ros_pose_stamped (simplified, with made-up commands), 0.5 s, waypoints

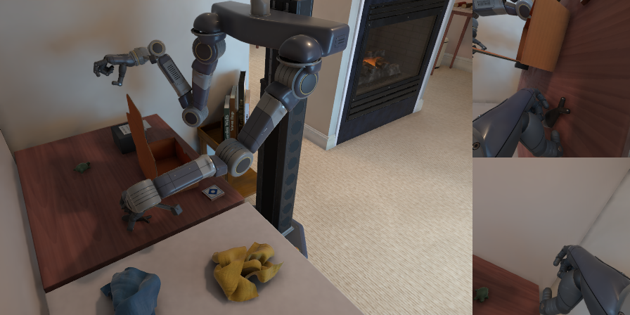R 416 -435 272, 65 -8 -76, 73 -20 65, 30, tips 16 16 107, 16 78 108, 6 44 75, -10 41 66, -22 39 60. L 594 24 1, 37 -28 -89, 59 80 0, 30, tips 16 -16 107, 16 -78 108, 6 -43 74, -10 -40 66, -22 -39 60. Base. Camera 852 802 748, -55 -62 -56, -75 67 0
right_pose: {position: {x: 0.4164, y: -0.4352, z: 0.2719}, orientation: {x: 0.735, y: 0.582, z: 0.247, w: 0.247}}
right_gripper: {position: 0.0300}
right_thumb: {thumb_x: 0.0162, thumb_y: 0.0160, thumb_z: 0.1075}
right_index: {index_x: 0.0162, index_y: 0.0784, index_z: 0.1081}
right_middle: {middle_x: 0.0064, middle_y: 0.0435, middle_z: 0.0745}
right_ring: {ring_x: -0.0101, ring_y: 0.0405, ring_z: 0.0662}
right_little: {little_x: -0.0217, little_y: 0.0391, little_z: 0.0598}
left_pose: {position: {x: 0.5940, y: 0.0240, z: 0.0013}, orientation: {x: 0.304, y: 0.922, z: -0.076, w: 0.226}}
left_gripper: {position: 0.0302}
left_thumb: {thumb_x: 0.0161, thumb_y: -0.0156, thumb_z: 0.1075}
left_index: {index_x: 0.0158, index_y: -0.0781, index_z: 0.1080}
left_middle: {middle_x: 0.0059, middle_y: -0.0435, middle_z: 0.0739}
left_ring: {ring_x: -0.0101, ring_y: -0.0401, ring_z: 0.0659}
left_little: {little_x: -0.0217, little_y: -0.0391, little_z: 0.0598}
base: {forward: 0.0000, left: 0.0000, turn_left: 0.000}

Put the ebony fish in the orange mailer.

right_pose: {position: {x: 0.4164, y: -0.4351, z: 0.2719}, orientation: {x: 0.735, y: 0.582, z: 0.247, w: 0.247}}
right_gripper: {position: 0.0299}
right_thumb: {thumb_x: 0.0161, thumb_y: 0.0158, thumb_z: 0.1075}
right_index: {index_x: 0.0162, index_y: 0.0785, index_z: 0.1082}
right_middle: {middle_x: 0.0064, middle_y: 0.0435, middle_z: 0.0746}
right_ring: {ring_x: -0.0101, ring_y: 0.0401, ring_z: 0.0668}
right_little: {little_x: -0.0211, little_y: 0.0391, little_z: 0.0604}
left_pose: {position: {x: 0.5943, y: 0.0240, z: -0.0011}, orientation: {x: 0.303, y: 0.922, z: -0.076, w: 0.227}}
left_gripper: {position: 0.0303}
left_thumb: {thumb_x: 0.0160, thumb_y: -0.0166, thumb_z: 0.1069}
left_index: {index_x: 0.0158, index_y: -0.0762, index_z: 0.1075}
left_middle: {middle_x: 0.0059, middle_y: -0.0435, middle_z: 0.0740}
left_ring: {ring_x: -0.0101, ring_y: -0.0400, ring_z: 0.0665}
left_little: {little_x: -0.0211, little_y: -0.0391, little_z: 0.0605}
